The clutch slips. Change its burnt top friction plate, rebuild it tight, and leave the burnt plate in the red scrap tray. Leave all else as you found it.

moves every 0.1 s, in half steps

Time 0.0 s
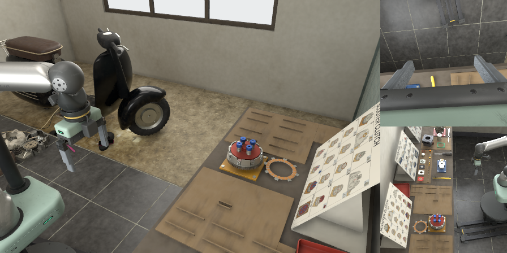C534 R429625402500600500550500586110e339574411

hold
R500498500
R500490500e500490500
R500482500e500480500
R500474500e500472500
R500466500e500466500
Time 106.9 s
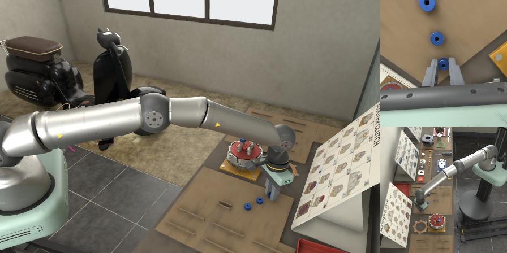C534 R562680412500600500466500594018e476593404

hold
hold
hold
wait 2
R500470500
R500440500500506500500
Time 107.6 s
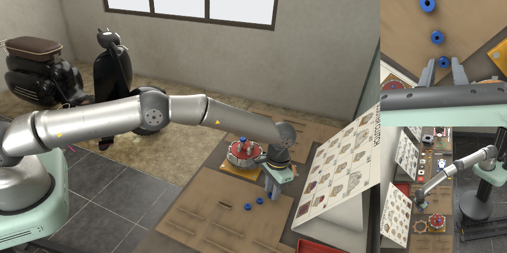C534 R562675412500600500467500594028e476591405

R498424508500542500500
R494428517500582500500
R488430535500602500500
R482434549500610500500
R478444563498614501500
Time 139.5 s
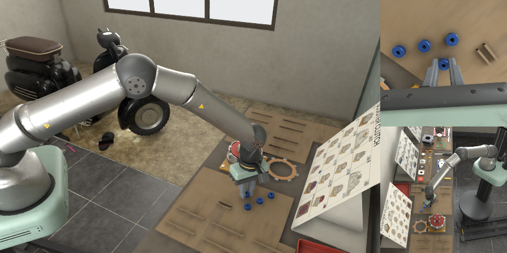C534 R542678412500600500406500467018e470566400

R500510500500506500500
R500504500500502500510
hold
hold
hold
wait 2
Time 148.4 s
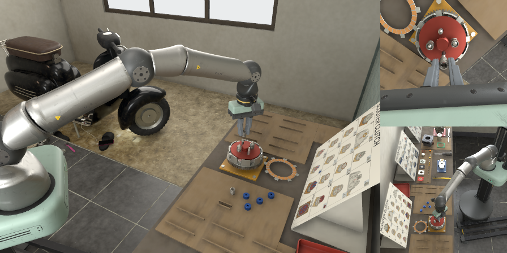C534 R546650459500600500403500477016e465570424

R513482419501530502500
R516496399500538500500
R517516389500542500500e505482460
R517534389500542500500
R516558399500540500500
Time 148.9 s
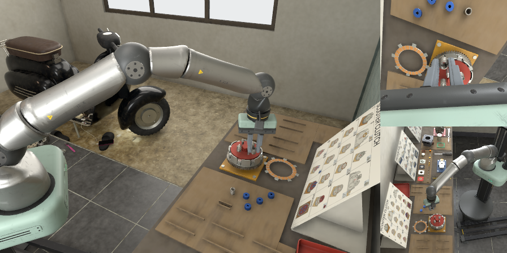C534 R550651432500600500401500512016e466564412

R512576412500540500500
R508586442498538501500
R505586469498534501500
R502568487499524498500
R501544497499516498500
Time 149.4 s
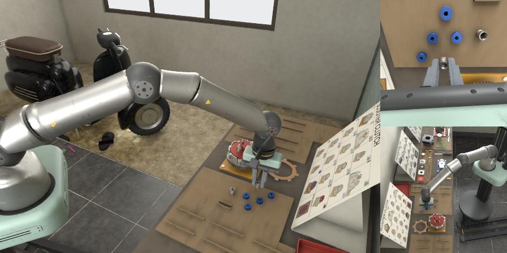C534 R552673417499600500410500544016e472575408

R501526502500510500500
R501520502500506500500
R500510500502504499500
R498502501502502499512
R500500500
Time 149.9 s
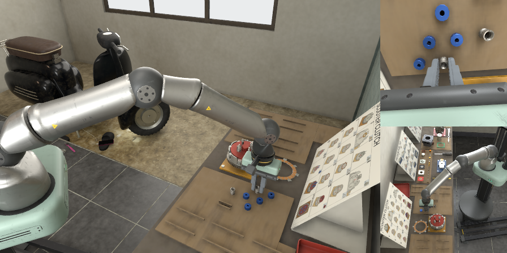C534 R552678417500600500413500549025e472577408

hold
hold
hold
hold
R500474500
R500448500500502500500
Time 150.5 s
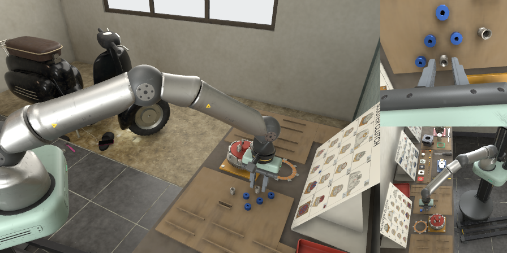C534 R552674417500600500413500549028e472576408

R497434506498514501500
R495432515498528501500
R489428534500538500500
R482426554500544500500
R476438578500546500500
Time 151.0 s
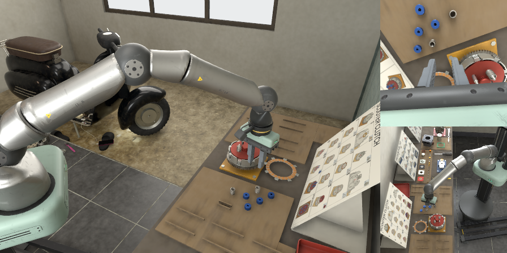C534 R549654427500600500433500575028e466564413

R470458593500548500500
R469478596500548500500
R470494593498544501500
R475512574501538502500
R482528554500530500500
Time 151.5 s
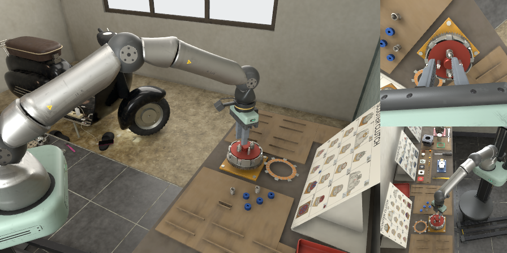C534 R541652450500600500469500595028e460562427

R492542526500516500500
R498550508
R502542499
R500526500
R498512501
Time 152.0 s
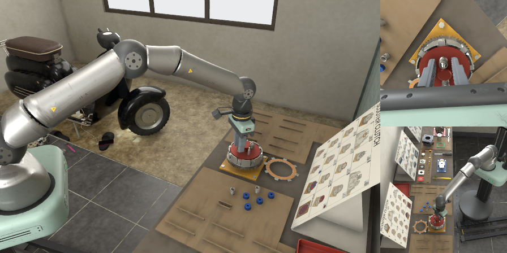C534 R541662453500600500473500596028e461567430

R499506498500500500482
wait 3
R500500500500500500493
hold
hold
R500480500
R500458500
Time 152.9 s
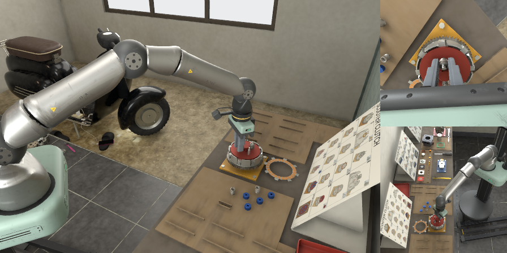C534 R541662453500600500473500596016e461566430

R500450500e488480502
R501452497
R502456478
R504464450
R505490419
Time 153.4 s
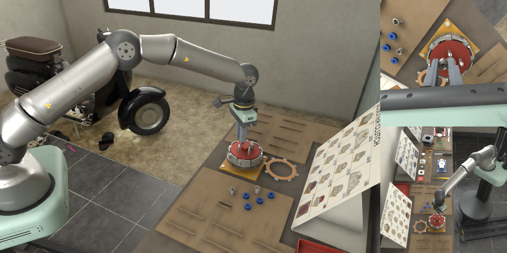C534 R541648447500600500473500596016e458559427

R505518400
R506554402
R505582419
R504596447
R502592471
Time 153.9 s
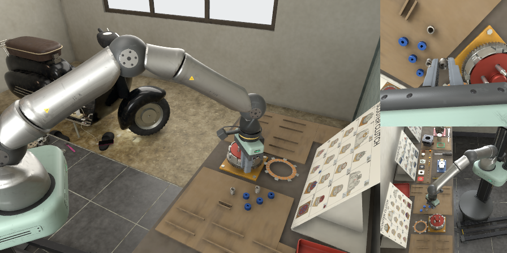C534 R542662425500600500473500596016e464562418

R500570488
R499546498
R500528500
R500520500
R500510500
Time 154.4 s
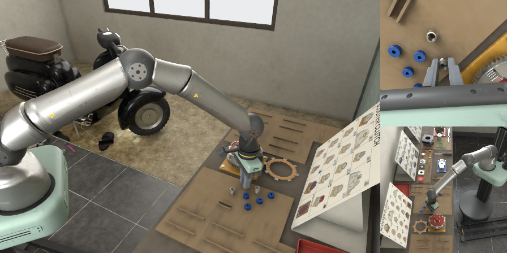C534 R542677423500600500473500596016e467569417

R500504500500500500512
hold
hold
hold
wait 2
R500474500
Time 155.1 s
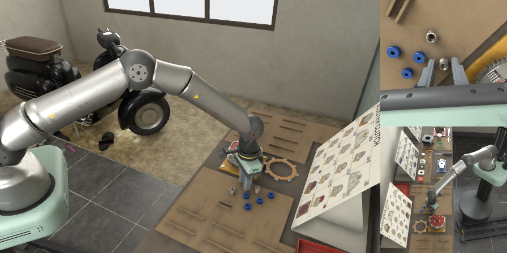C534 R542678423500600500473500596028e467569417

R501448502
R501434506
R502432512
R511428531
R518428552
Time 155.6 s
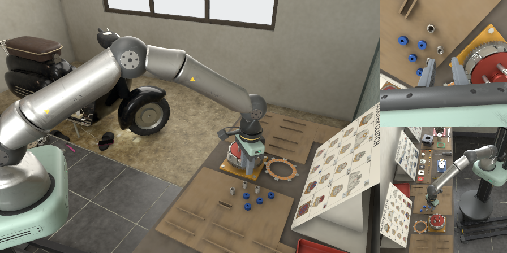C534 R544660426500600500473500596028e463561418

R524440574
R529456587
R532478592
R530496589
R523514572
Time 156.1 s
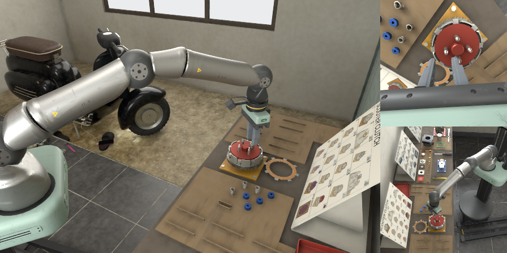C534 R551650450500600499473500596028e466575425

R517530550
R510544526
R504550507
R502540499
R502526499
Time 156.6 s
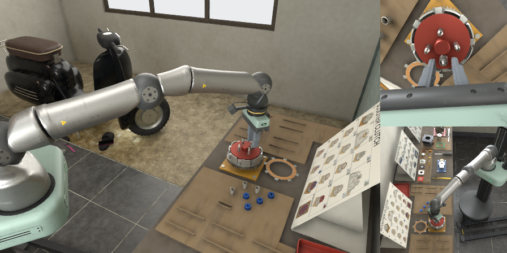C534 R554659456500600500473500596028e469590427

R500514500
R500506500500500500482
hold
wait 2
R500502500500500500493
hold
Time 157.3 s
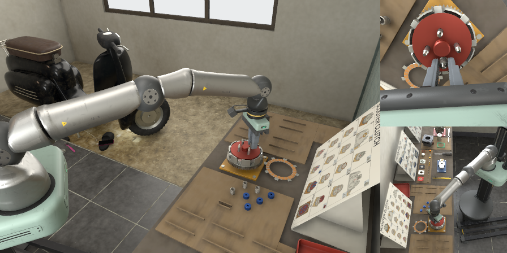C534 R554662456500600500473500596016e469591427

hold
R500480500
R500460500
R500450500
R498452497
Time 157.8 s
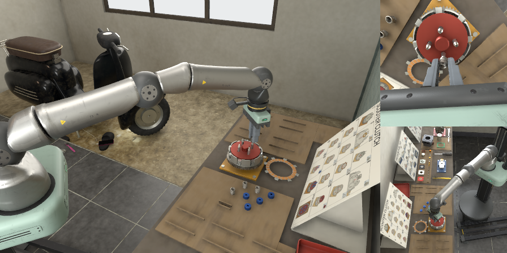C534 R554654456500600500473500596016e469588427

R488456484
R475464468
R460480447e461390499
R446498430
R439518422
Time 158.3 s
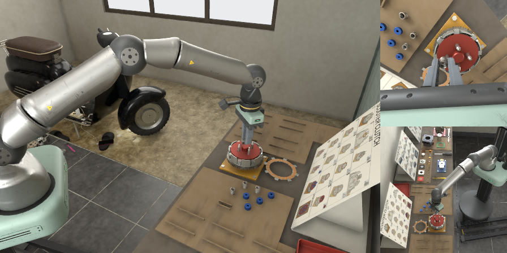C534 R544648443500600500473500596016e461563426

R441538421
R449562430
R458578446
R474584466
R487580482
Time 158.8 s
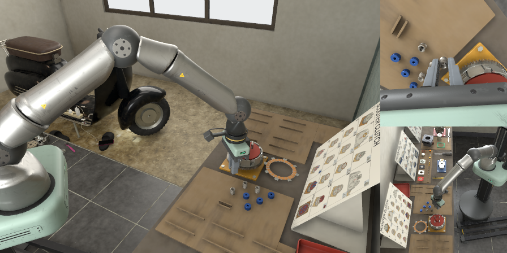C534 R533668428499600500473500596016e459556421

R495562491
R497544499
R500528500
R500518500
R500510500
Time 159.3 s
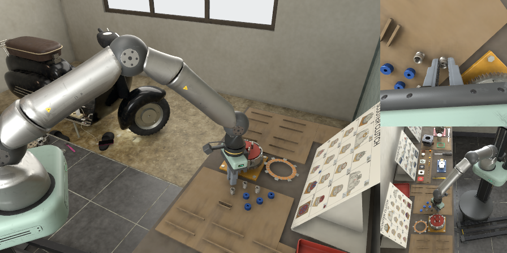C534 R532677427500600500473500596016e462562421

R500504500500500500512
hold
hold
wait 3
R500474500
R501448502500502500512
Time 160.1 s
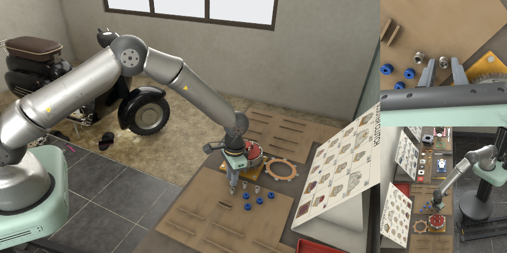C534 R532676427499600500473500596028e462561421

R504428507500518500500
R509420516500536500500
R521416541500550500500
R535420565500558500500
R547444586500560500500
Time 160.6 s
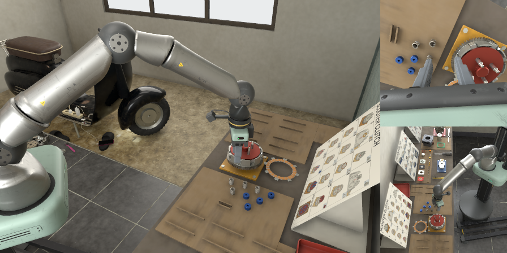C534 R536656434500600500504500600040e456555426

R554472594500558500500
R547508582500550500500
R534534559500540500500
R517550530500522500500
R505556509
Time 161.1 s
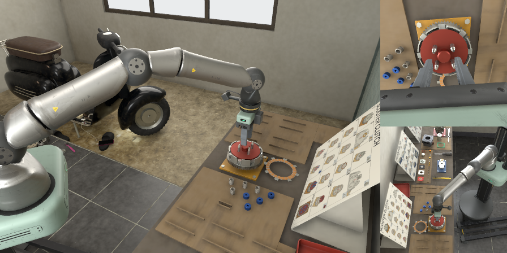C534 R547654454500600499548501588040e463575433

R500544500
R500530500
R500516500
R500508500502500499460
hold
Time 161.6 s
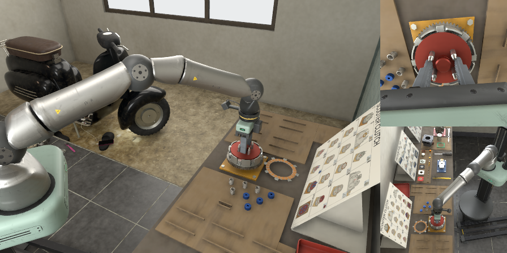C534 R547664455500600500549500587034e463578433

hold
hold
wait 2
R500476500
R500452500
R500442500
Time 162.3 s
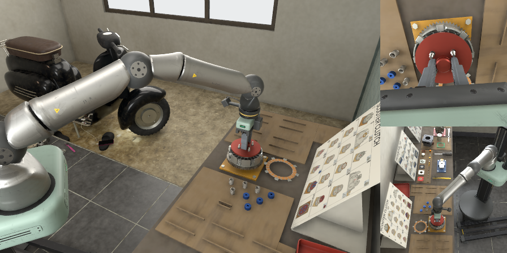C534 R547660455500600500549500587027e463575433

R496446498498500501500
R481454483e478454506
R461466467
R445482453
R435494443
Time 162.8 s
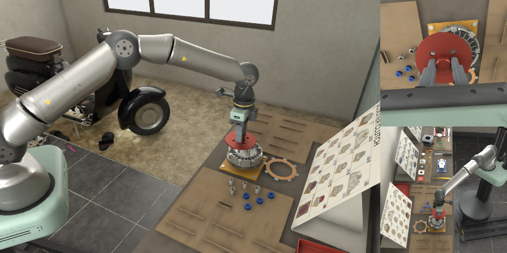C534 R540648448500600500549500587027e455560433

R430502438
R430510438
R431520440
R434528441
R439540445
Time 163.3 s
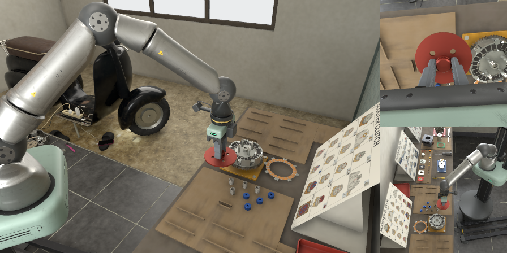C534 R520653431500600500549500587027e445543428

R445554453
R460568465
R473576476
R487570489
R496556498
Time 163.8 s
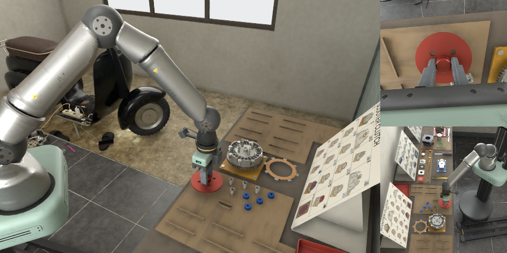C534 R511669423500600500549500587027e449546426

R500540500
R500526500
R500514500
R501504502500500500513
hold
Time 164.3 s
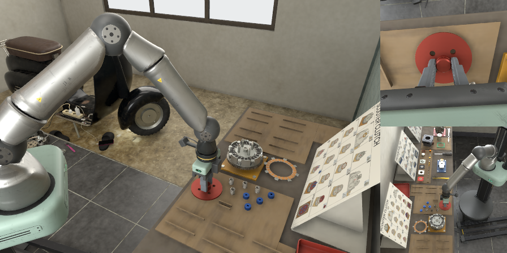C534 R510678423500600500549500587033e452550426

R500500500
hold
hold
hold
R500474500
R501446502500500500540
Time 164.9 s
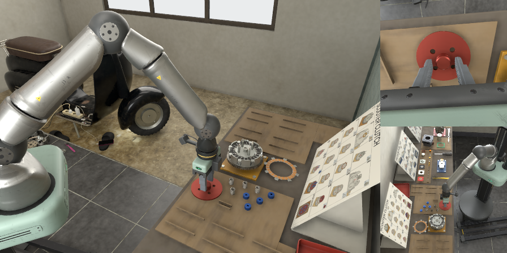C534 R511676422500600500549500587040e451548426

R505430509498500497540e464464509
R515426519497500495540e459468517
R533426546496500493531
R550432568495502491500
R561450587495502491500
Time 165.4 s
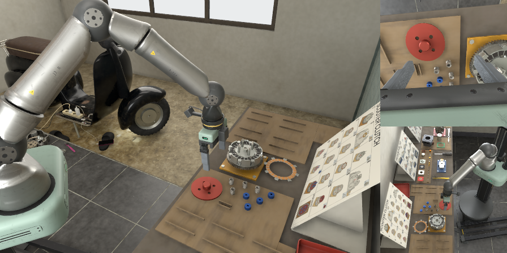C534 R519654435506600496550500587110e442542432

R566470596495500491500
R569490597494500490500
R565506594495500491500
R552524574496500493500
R535540549498500492500
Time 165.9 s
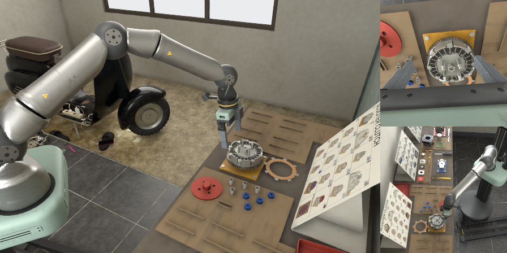C534 R536655458514599491550501587110e447558444

R517554525
R507560508
R502548499
R499530498500500500500
R500514500
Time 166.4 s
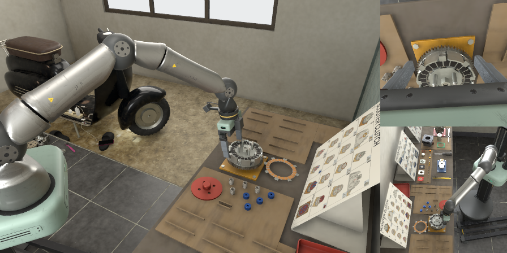C534 R537667460515598491550500587110e450567446

hold
hold
hold
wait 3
R500498500500500500460
R500498500500500500460
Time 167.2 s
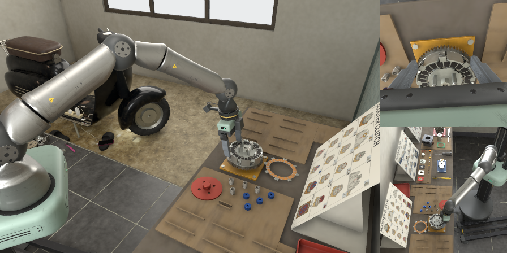C534 R537667460515598491550500587096e450568446

R500500500500500500460
R500500500500500500490
R500500500500500500490
R500500500500500500490
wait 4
R500478500
R500454500
R500442500
R500444496
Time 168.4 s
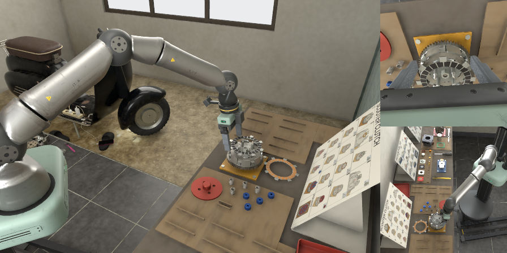C534 R537659460515598491550500587096e449563445

R506454474
R512466449500498500500
R519478425
R522486409500498500500
R522490405500496500500e516484463
